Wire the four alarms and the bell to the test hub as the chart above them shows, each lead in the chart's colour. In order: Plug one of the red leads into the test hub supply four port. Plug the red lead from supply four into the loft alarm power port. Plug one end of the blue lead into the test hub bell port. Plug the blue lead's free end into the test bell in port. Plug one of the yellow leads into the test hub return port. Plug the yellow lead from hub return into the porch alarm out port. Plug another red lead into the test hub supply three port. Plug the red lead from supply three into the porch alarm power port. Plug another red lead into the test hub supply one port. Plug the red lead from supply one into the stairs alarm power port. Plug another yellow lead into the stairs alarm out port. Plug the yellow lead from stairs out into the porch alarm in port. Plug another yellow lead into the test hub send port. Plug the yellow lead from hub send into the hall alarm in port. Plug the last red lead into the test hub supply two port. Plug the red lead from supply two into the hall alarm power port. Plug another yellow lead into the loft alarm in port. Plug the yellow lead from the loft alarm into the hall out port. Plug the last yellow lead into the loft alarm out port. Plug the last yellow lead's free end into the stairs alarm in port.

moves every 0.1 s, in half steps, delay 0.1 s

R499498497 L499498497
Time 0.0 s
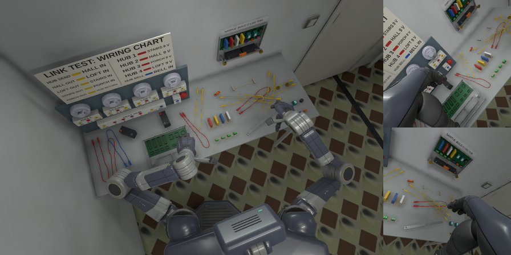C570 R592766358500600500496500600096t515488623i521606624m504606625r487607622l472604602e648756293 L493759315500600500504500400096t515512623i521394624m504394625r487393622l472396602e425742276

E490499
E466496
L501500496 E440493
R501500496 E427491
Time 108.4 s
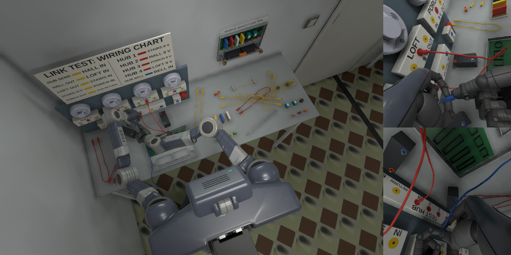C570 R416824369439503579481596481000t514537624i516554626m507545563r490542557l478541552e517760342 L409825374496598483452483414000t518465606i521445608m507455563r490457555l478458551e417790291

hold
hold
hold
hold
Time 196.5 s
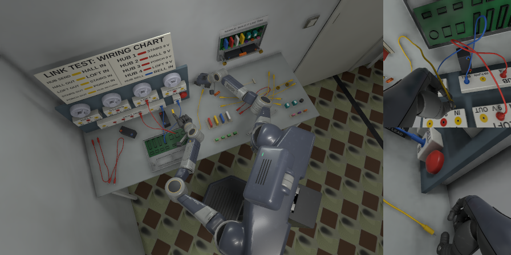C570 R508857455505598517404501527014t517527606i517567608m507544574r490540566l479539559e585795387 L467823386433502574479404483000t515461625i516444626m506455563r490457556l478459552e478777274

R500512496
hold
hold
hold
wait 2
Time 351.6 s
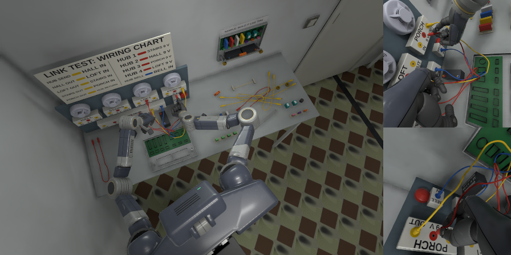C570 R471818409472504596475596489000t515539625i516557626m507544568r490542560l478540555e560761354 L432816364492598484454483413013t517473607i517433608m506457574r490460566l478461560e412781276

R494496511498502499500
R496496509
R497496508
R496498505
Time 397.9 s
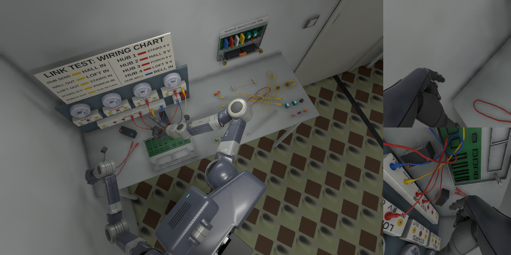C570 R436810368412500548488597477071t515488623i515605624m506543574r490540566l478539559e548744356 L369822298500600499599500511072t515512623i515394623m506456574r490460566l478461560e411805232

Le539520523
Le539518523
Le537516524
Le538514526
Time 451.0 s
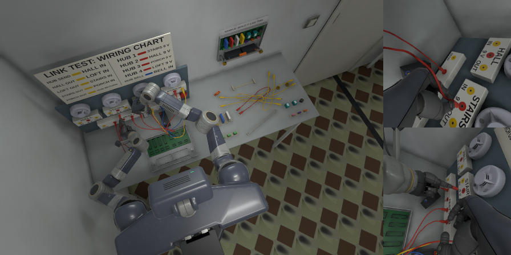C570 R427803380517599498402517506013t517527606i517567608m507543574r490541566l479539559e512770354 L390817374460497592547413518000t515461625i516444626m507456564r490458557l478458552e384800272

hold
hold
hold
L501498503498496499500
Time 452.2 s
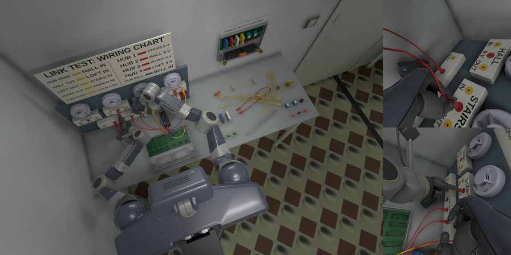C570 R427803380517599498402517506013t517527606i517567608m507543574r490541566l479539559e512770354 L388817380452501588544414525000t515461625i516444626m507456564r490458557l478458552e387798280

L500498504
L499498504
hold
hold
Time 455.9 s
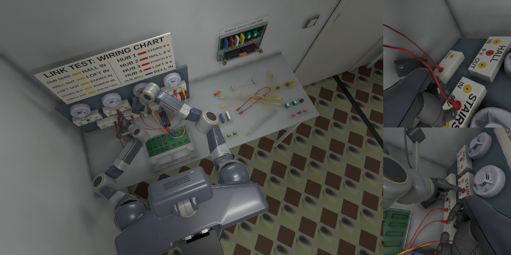C570 R427803380517599498402517506013t517527606i517567608m507543574r490541566l479539559e513770354 L387817382452501588544414525017t515475624i515432626m507456573r490460564l479461560e387798281

R534498483 L513500484
R560498472 L520500471r500500501
R584498462 L529500458
R598498457 L538496446
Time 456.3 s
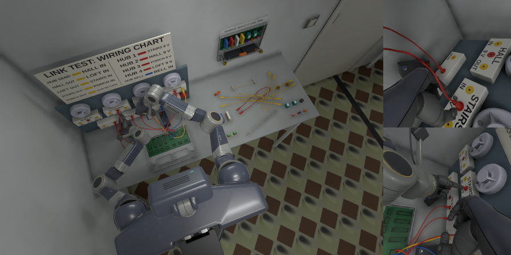C570 R436803376517599499402517506013t517527606i517567608m507543574r490541566l479539559e525777355 L390818378453501588544414525016t515475625i515432625m507456574r490460566l479461560e387800278

R601498455e589532498 L544492442501502498500
R598498457 L551486445504506489500
R591500460499502497500 L561484453509510478500
R568500468 L569484467512516464500
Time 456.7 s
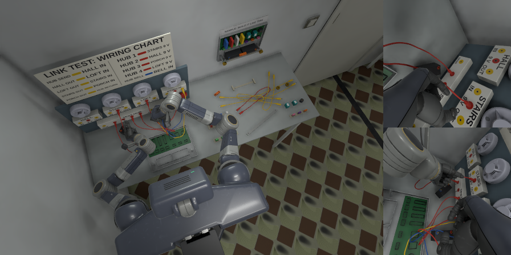C570 R455802367516599499402516506013t517527606i517567608m507543574r490541566l479539559e540782354 L399816367455502589541412523016t515475625i515432625m507456574r490460566l479461560e387803273

R543500478 L576486476514522452500
R520498488 L578486481516524448500
L580486482518524449500
L577486483518524449500e522534449
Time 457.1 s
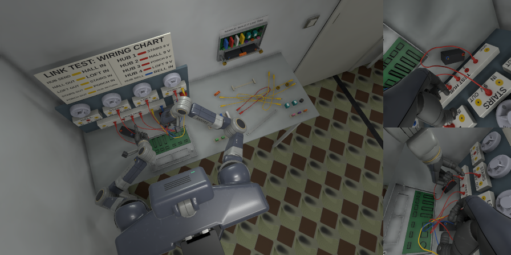C570 R466802363517599499402517507013t517527606i517567608m507543574r490541566l479539559e548786352 L419813361472505596507400507016t515475625i515432625m507456574r490460566l479461560e390810262

L570488484516524453500e522530449
L552490488511518466500e516520463
R503500499 L533492491508512479500
L517496496504506491500
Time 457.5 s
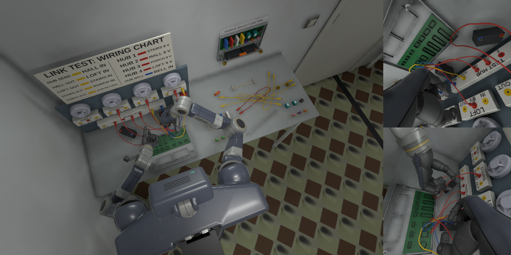C570 R466802363518598498402518507013t517527606i517567608m507543574r490541566l479539559e548786352 L432810359487501599478402499016t515475625i515432625m507456574r490460566l479461560e394815255

hold
hold
hold
hold
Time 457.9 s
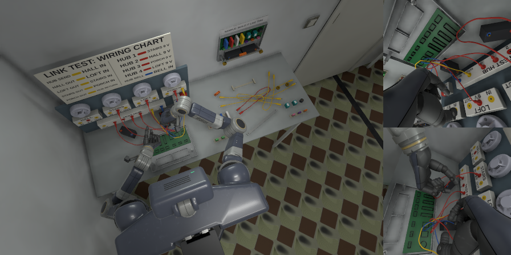C570 R466803363518598498402518507013t517527606i517567608m507543574r490541566l479539559e548786352 L434810358489501599474403498016t515475625i515432625m507456574r490460566l479461560e394815254

hold
R500498496
L499500497
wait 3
Lt500501500i500498500
Lt500508502i500489502
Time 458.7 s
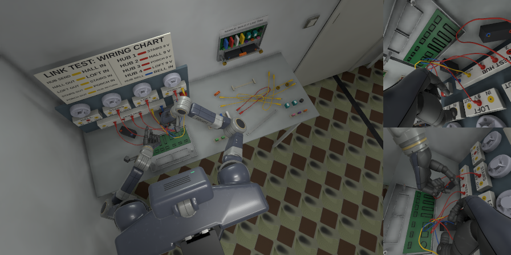C570 R466802362518598498402518507013t517527606i517567608m507543574r490541566l479539559e548786352 L433810358489501599474403498017t515475625i515431625m507456574r490460566l479461560e394815253

Lt500522501i500476501
Lt500531499i500470499
Lt501529497i501474496
hold
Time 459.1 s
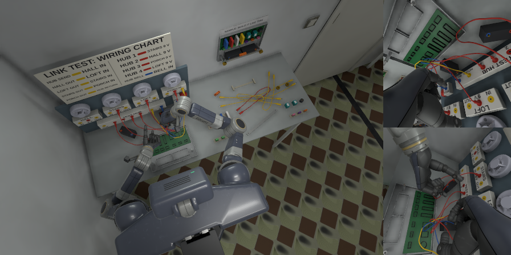C570 R466802363518598498402518507013t517527606i517567608m507543574r490541566l479539559e548786352 L433810358489501599474403498062t515505625i515400625m507456574r490460566l479461560e394815253

Lt500508498
Li500497499
hold
Rt500499501i500501502
Rt500494509i498509511
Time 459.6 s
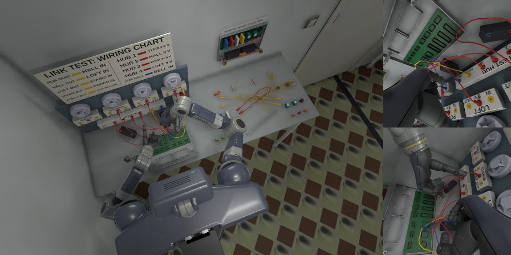C570 R466802362518598498402518507013t517527606i517567608m507543574r490541566l479539559e548786352 L433810358489501599474403498072t515512623i515396624m507456574r490460566l479461560e394815253

Rt500480517i497523517
Rt499470516i498531513
Rt498470508i500524505
Rt499479501i501512500
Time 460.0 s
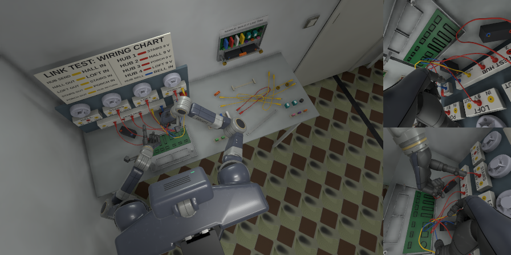C570 R466802362518598498402518507052t517503624i514596625m507543574r490541566l479539559e548786352 L433810358489501599474403498072t515512623i515396624m507456574r490460566l479461560e394815253

Rt499490499i501507499
hold
hold
hold
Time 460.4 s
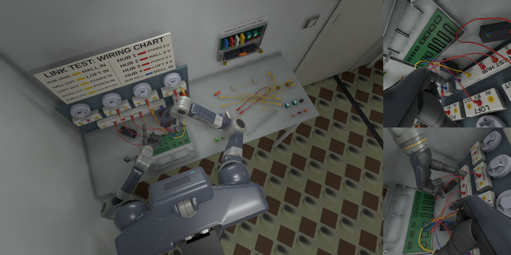C570 R466802362518598498402518507071t516489623i515605624m507543574r490541566l479539559e548786352 L433810358489501599474403498072t515512623i515396624m507456574r490460566l479461560e394815253

hold
B500498500
B500494498
B501487497
B501479495
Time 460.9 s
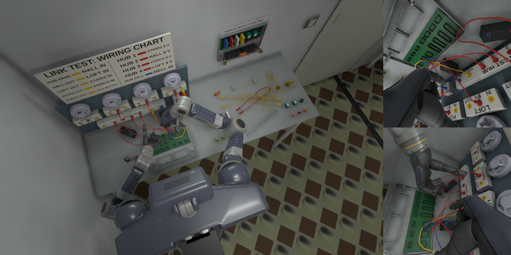C570 R467802363518598498402518507072t516488623i515606624m507543574r490541566l479539559e551786353 L435810359490500599474403498072t515512623i515396624m507456574r490460566l479461560e397815255

B502472493
B502465491
B502459490
B502454489
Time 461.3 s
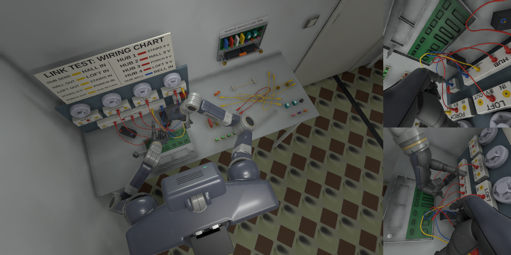C570 R482802369518598498402518510072t516488623i515606624m507543574r490541566l479539559e567786358 L450810366492501600474403498072t515512623i515396624m507456574r490460566l479461560e411815264

B502449488
B503445486
B503441485
B503437485
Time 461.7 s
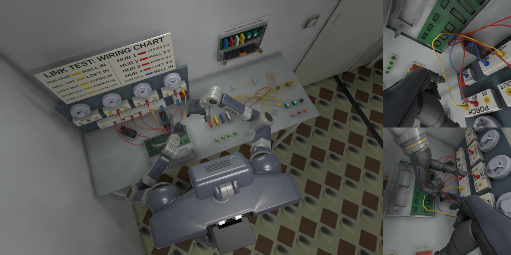C570 R505802377518598497402518513072t516488623i515606624m507543574r490541566l479539559e586786362 L472810375495500600474403499072t515512623i515396624m507456574r490460566l479461560e427815273

L504500499 B503435484
B503433483
B503432483
B503431484
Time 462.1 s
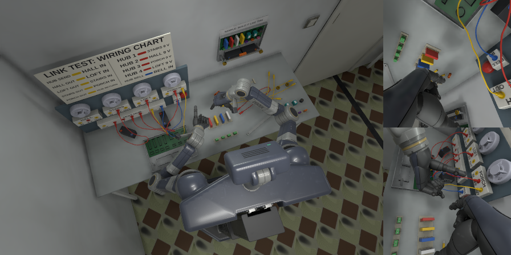C570 R538802389517598496403518518072t516488623i515606624m507543574r490541566l479539559e618786369 L506810388500501600474403501072t515512623i515396624m507456574r490460566l479461560e455815288

B503432484
B503434483
B503436484
B502438485
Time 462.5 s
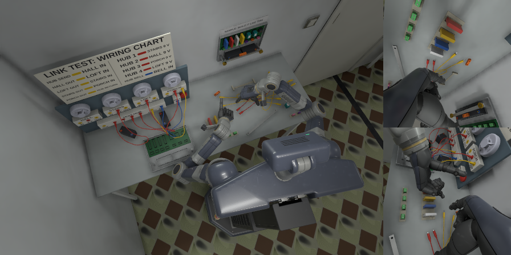C570 R578802399517598495404517523072t516488623i515606624m507543574r490541566l479539559e660786375 L545810400506501600474403502072t515512623i515396624m507456574r490460566l479461560e492815305

B502441486
B503445486
B503450488
B502456489
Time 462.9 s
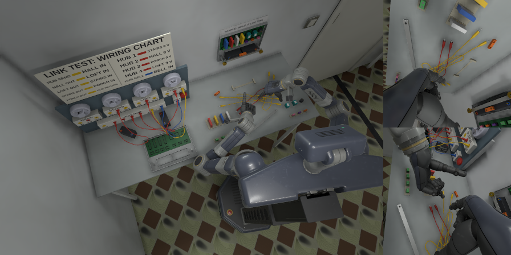C570 R608802405517598495405517527072t516488623i515606624m507543574r490541566l479539559e688786378 L576810408510501599475403503072t515512623i515396624m507456574r490460566l479461560e517815314

B502462490
B502468492
B501474494
B501481495
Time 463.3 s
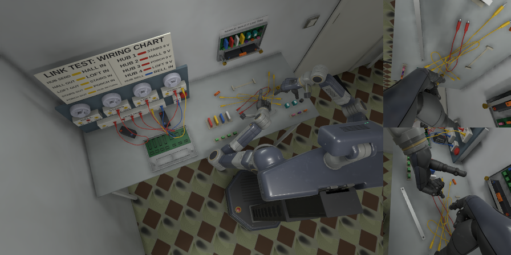C570 R627802409516598494406517530072t516488623i515606624m507543574r490541566l479539559e705786379 L595810412513501599475403504072t515512623i515396624m507456574r490460566l479461560e532815320

B501488497
B500495499
hold
hold
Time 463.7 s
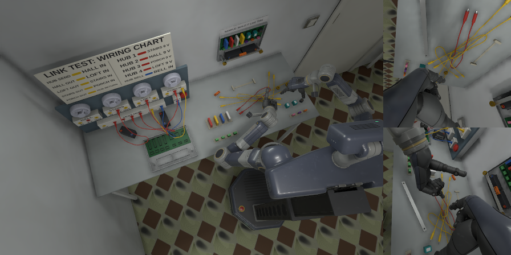C570 R632803409516598494406517531072t516488623i515606624m507543574r490541566l479539559e709786379 L600810413514501599475403504072t515512623i515396624m507456574r490460566l479461560e536815321

hold
hold
hold
hold
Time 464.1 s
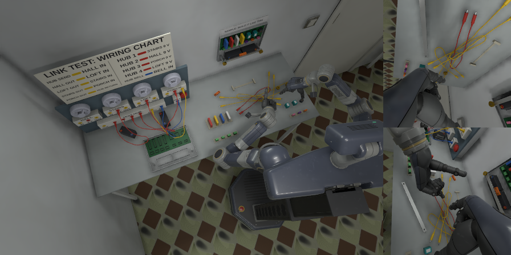C570 R631802409517598494406518531072t516488623i515606624m507543574r490541566l479539559e709786379 L599810413514501599475403504072t515512623i515396624m507456574r490460566l479461560e536815321

hold
hold
R498498500506494497500t500508501i500497501 L494504501499494494500t500497501i500503501
R500498502513486492500t500517502i500488502 L485508504496484485500t500489501i500512501
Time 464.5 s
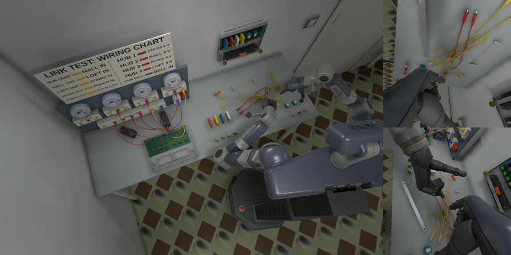C570 R632802409517598495406518530071t516488623i515606624m507543574r490541566l479539559e709786379 L599810413513501599474404504072t515512623i515396624m507456574r490460566l479461560e536816320

R499498506522474485500 L474516511491472473500t500489501
R499498508529462479500t499513500i499486500 L466522516486462464500t500488500i500511497
R497498510533456476500t499511500i499489500 L459524519485456458500t500491496i500510488
R499498512537456476500t500511500i500489500 L457526521485454456500t500489490i500513482
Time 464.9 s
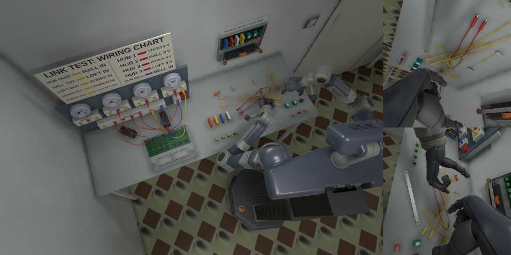C570 R632802412528594518404526512045t515507625i515590625m507543574r490541566l479539559e707781382 L592815416490508599452412503051t515499624i515411624m507456574r490460566l479461560e544821317

R501500512537454476500t500512500i500488500 L457526523485454456500t501487483i501511486
R501500512537454474500t500510500i500489500e505474507 L457524523485454456500t500490486i501510493
R501500512537454474500t500509500i500488500e509474505 L457524523485454456500t501489491i502510499
R502500512537456476500t500499500i500498500e516480500 L455524523483454456500t500490497i501511500
